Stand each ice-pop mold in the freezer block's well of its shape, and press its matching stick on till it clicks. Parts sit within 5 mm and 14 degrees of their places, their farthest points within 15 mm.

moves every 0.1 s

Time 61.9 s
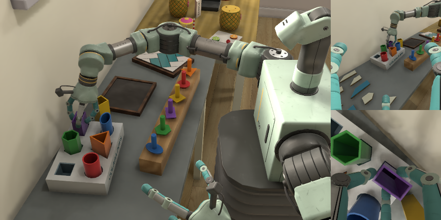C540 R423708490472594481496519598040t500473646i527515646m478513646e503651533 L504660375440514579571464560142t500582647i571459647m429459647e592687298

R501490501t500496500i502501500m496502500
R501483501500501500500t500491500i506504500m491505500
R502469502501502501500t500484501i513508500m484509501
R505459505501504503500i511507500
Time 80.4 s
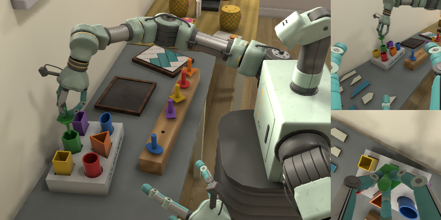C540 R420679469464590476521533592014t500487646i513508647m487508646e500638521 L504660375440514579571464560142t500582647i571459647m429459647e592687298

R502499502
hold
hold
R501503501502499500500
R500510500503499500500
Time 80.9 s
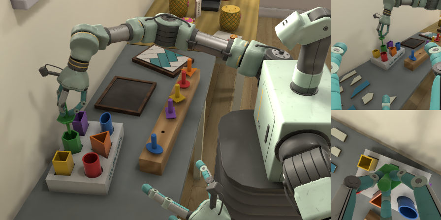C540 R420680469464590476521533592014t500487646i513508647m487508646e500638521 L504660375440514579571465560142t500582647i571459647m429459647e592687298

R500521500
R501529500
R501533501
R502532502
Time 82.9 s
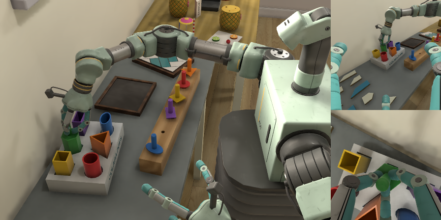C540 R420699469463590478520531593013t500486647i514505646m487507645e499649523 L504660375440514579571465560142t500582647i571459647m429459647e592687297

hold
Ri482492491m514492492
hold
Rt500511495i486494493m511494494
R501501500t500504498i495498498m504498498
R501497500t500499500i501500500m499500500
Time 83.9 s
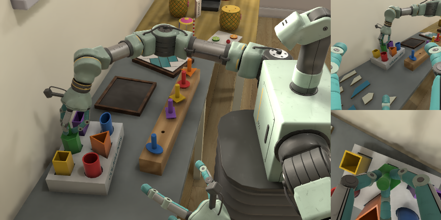C540 R420698469464591478520531593020t500482647i517507646m484508645e499647523 L504660375440514579571464560142t500582647i571459647m429459647e592687298

R502470501t500491499i506505500
R504459502500499500500i504504500m495503501
R514458508501496500500t500499500i502502500m498501501
R529467515502493501500
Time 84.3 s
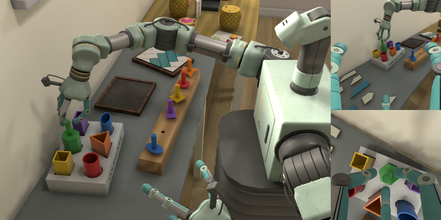C540 R421686469464591478519530593036t500473646i523512646m477513646e500640523 L504660375440514579571464560142t500582647i571459647m429459647e592687298

R543483524502492501500
R552496529502491501500
R556504531501491501500
R557507531501491500500
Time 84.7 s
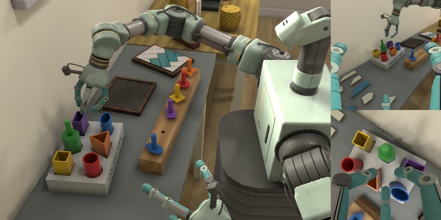C540 R437682478465591476508528596037t500474646i523513646m477513646e509638540 L505660375440514579571465560142t500582647i571459647m429459647e592687298

R557507530501491500500
R557507529502491500500
R558506529502491500500
R558506530502491500500
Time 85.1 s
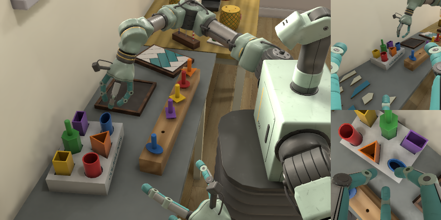C540 R457685488467591475498526596037t500474646i523513646m477513646e522640556 L504660375440514579571464560142t500582647i571459647m429459647e592687298

R557506530502491500500
R557507530502491501500
R557507530502491501500
R557507530502491500500
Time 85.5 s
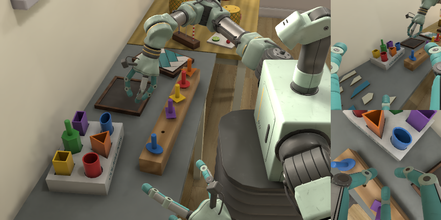C540 R477688499468591473487524596037t500474646i523513646m477513646e539643570 L504660375440514579571465560142t500582647i571459647m429459647e592687298

R556506530502491500500
R556506529502491500500
R553507527501492500500
R548508524501492500500
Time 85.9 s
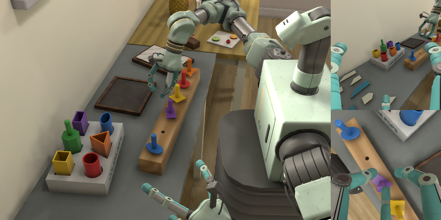C540 R497691509470591472476521595037t500474646i523513646m477513646e559648579 L504660375440514579571465560142t500582647i571459647m429459647e592687298

R534509518501494500500
R521510511501496500500
R509507505501498500500
hold
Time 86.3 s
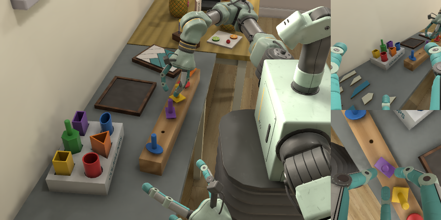C540 R506694514472591471471520593037t500474646i523513646m477513646e570651582 L505660375440514579571465560142t500582647i571459647m429459647e592687298

hold
hold
hold
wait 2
R501499499
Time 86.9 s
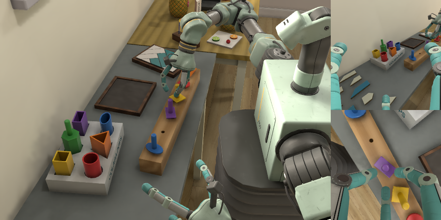C540 R506694514472592471471520593037t500474646i523513646m477513646e570651582 L505660375440514579571465560142t500582647i571459647m429459647e592687298

R500499498
hold
hold
hold
R501504499
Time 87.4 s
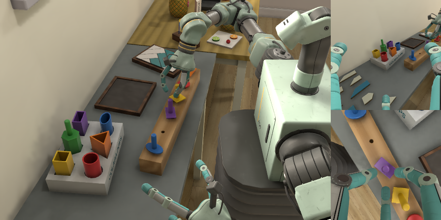C540 R506694514472592471471520593037t500474646i523513646m477513646e569651581 L504660375440514579571465560142t500582647i571459647m429459647e592687298

R500510497
R498518496
R496523495
R496526495
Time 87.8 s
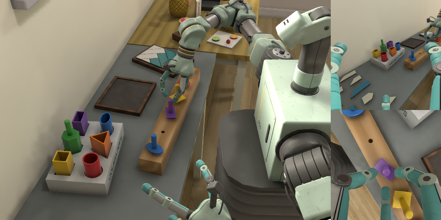C540 R505700512472592471471520593037t500474646i523513646m477513646e568652581 L504660375440514579571465560142t500582647i571459647m429459647e592687298

R496525494
R497521495499500501500
R498516496
R500510498
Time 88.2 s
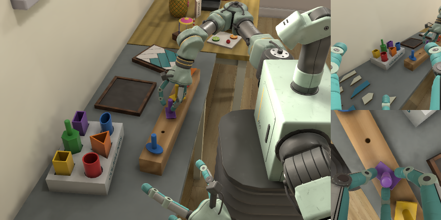C540 R503708511471591471470521593037t500474646i523513646m477513646e566654581 L504660375440514579571465560142t500582647i571459647m429459647e592687298

R501504499500500500500
R501500500
hold
hold
R500499501t500504500i496498500m504498500
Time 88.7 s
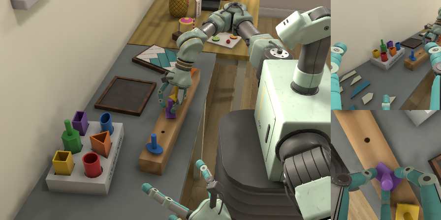C540 R503709510472591471470521593037t500474646i523513646m477513646e566655581 L504660375440514579571465560142t500582647i571459647m429459647e592687298

R500500501
R500500501t500505500m504498500
Rt500504500i496498500m504498500
Rt500504500i496498500m504498500
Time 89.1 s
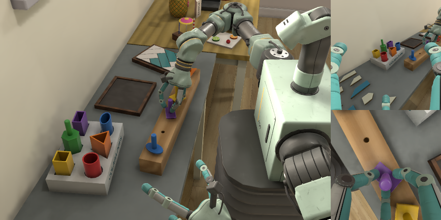C540 R503710511472591471470521593027t500479646i519511646m481511647e566655581 L504660375440514579571465560142t500582647i571459647m429459647e592687298

Rt500504500i496498500m504498500
Rt500504500i496498500m504498500
Rt500504500i496498500m504498500
Rt500504500i496498500m504497500
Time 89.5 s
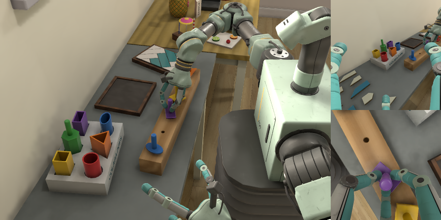C540 R503710511472591471470521593018t500483647i515508647m485509647e566655581 L504660375440514579571465560142t500582647i571459647m429459647e592687298

R501498500t500499500i496498500m500499500
R501493500t500503499i496498498m505497498
R501486500t500508496i490495494m511494494
R501474500t500513494i487493492m515492491
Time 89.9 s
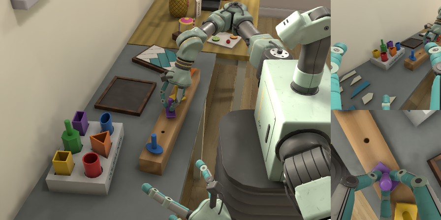C540 R503708511471591471470521593015t500484647i513507646m486508647e566654581 L504660375440514579571465560142t500582647i571459647m429459647e592687298

R501465500t500509495i490494494m512494493e497488498
R500458500e495485497
R498456499t500508496
R488459496501501500500m510493494
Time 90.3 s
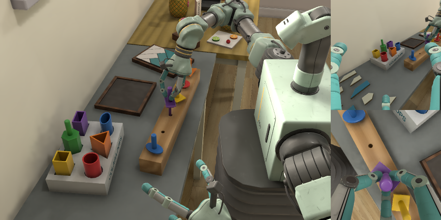C540 R502695511471591471471520593014t500485646i513507646m487508646e565650580 L504660375440514579571465560142t500582647i571459647m429459647e592687298

R475463493501502500500
R458472490501503499500
R447480488500504499500
R441486487500504499500
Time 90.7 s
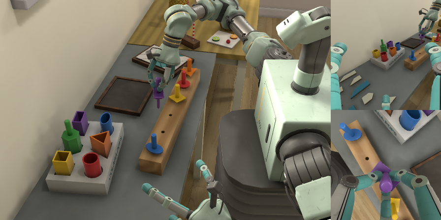C540 R490684508472592473474520594014t500485646i513507646m487507646e552644576 L504660375440514579571465560142t500582647i571459647m429459647e592687298

R440487486500504500500e451483473
R440487486501504500500t500510496i489493494m512493494
R440487486501504501500t500511495i487492493m513492492
R440488486501504500500t500512494i486491491m515491491
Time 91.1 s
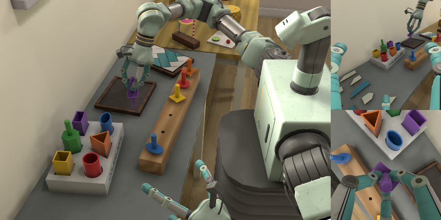C540 R468680503471592475478520596014t500485646i513507646m487508646e535638566 L504660375440514579571465560142t500582647i571459647m429459647e592687298

R440488487501504500500
R440488487501504500500
R440488487501504500500
R441488486500504500500
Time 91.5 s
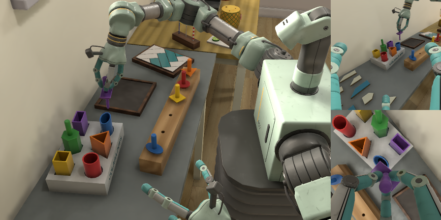C540 R446676498471593477483519597013t500485646i513507645m487508646e520634552 L504660375440514579571465560142t500582647i571459647m429459647e592687298

R442489487500504500500
R447497488500504501500
R454506490501504501500
R470513494501503501500
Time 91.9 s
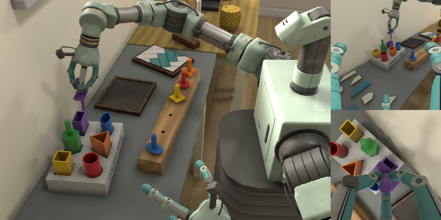C540 R426675493471593478488519597013t500485646i513507645m487508646e507633534 L504660375440514579571464560142t500582647i571459647m429459647e592687298

R485514498
R497510501t500510496i489493494m512491493
Rt500508496i491494495m510493494
hold
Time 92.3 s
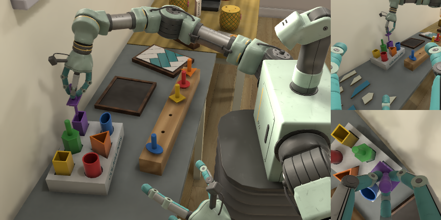C540 R422679493470593479489518598013t500485646i513507646m487507646e505635531 L504660375440514579571465560142t500582647i571459647m429459647e592687298

R502499501500501500500
hold
hold
R501504502501499499500
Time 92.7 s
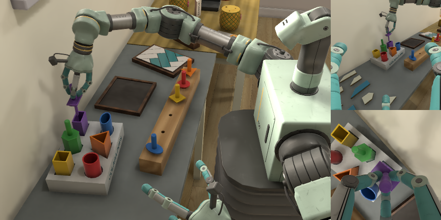C540 R422679493470593480490518598014t500485646i513507646m487507646e505635531 L504660375440514579571464560142t500582647i571459647m429459647e592687298

R501511502501499498500
R501522502
R501530502
R502533502
